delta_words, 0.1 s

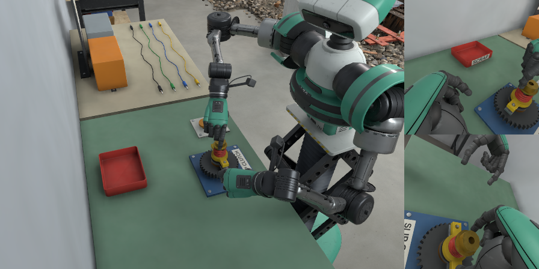R 68 724 834, 2 100 0, -11 1 -99, 38, tips 15 11 125, 15 85 126, 6 44 74, -10 40 66, -21 39 59. L 101 707 649, 4 74 68, 100 0 -6, 48, tips 15 -4 124, 15 -90 126, 6 -44 75, -10 -40 66, -22 -40 59. Base. Camera 869, 1 65 76, 100 -1 0

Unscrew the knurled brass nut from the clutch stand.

R left 2 near 12 tipaway 0 close 1t500500500i500497500m500500500r500500500l500500500 L left 1 open 1t500500500i500500500m500500500r500500500l500500500 B500500500
